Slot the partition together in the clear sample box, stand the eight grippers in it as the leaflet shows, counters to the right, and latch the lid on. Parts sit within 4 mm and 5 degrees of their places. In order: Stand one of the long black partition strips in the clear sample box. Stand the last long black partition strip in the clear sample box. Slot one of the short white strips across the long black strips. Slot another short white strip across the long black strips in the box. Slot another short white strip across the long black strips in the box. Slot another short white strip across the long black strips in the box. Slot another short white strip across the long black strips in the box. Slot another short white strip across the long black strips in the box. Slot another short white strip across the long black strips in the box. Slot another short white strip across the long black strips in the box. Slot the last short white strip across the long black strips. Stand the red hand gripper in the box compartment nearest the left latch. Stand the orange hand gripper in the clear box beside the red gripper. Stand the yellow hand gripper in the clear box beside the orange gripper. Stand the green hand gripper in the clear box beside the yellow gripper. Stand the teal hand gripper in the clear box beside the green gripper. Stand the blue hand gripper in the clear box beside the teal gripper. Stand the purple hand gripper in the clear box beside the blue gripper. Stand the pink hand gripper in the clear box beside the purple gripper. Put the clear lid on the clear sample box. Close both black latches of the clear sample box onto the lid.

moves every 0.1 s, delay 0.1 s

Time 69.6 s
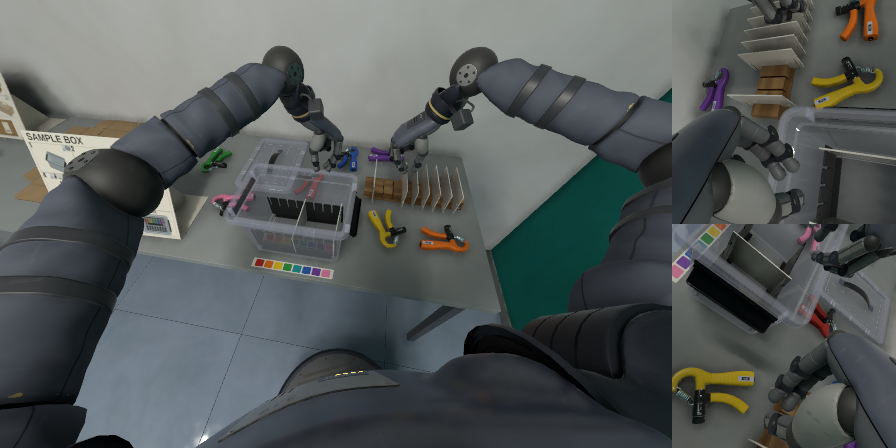C553 R547592364524597498406524523007t515534624i521555626m504555625r490543556l478542551e615544307 L493592366481597484415476453014t515468625i523440625m506438625r490460566l479461559e429551306

B558496437
R501500500 B560495438
L499500499 B559495439
B555495446
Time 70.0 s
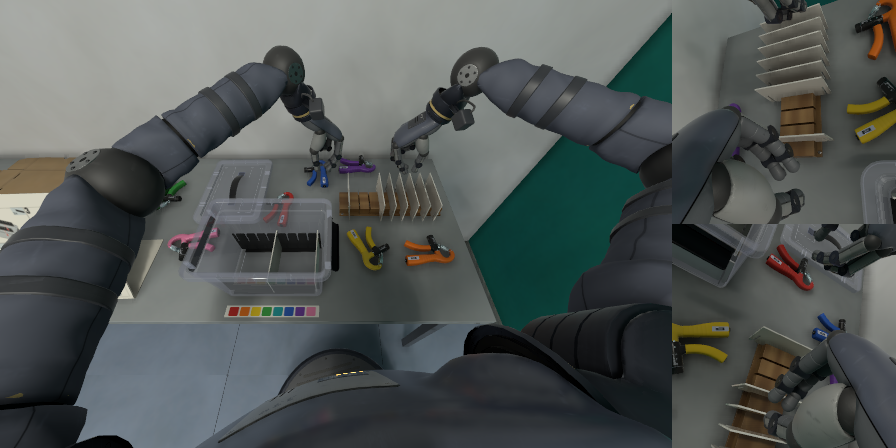C553 R547592364524597498406524523007t515534624i521555626m504555625r490543556l478542551e614544306 L493592366481597484415476453014t515468625i523440625m506438625r490460566l479461559e428551301

B547496455
B536497466
R499498497500500500500 B524497479
L498497495 B511498492
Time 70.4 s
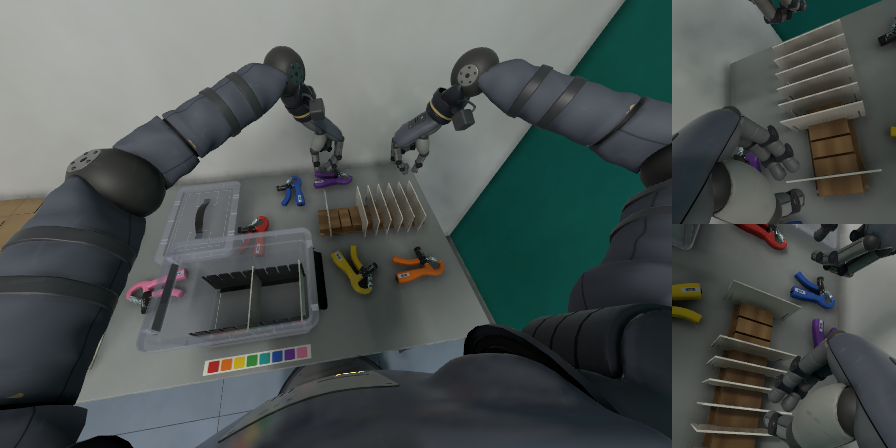C553 R547593364524597497406523523007t515534624i521555626m504555625r490543556l478542551e614544305 L493593366481597484415475454014t515468625i523439625m506438625r490460566l479461559e428551303

R497497496 L497497496501500500500
hold
hold
R501501501
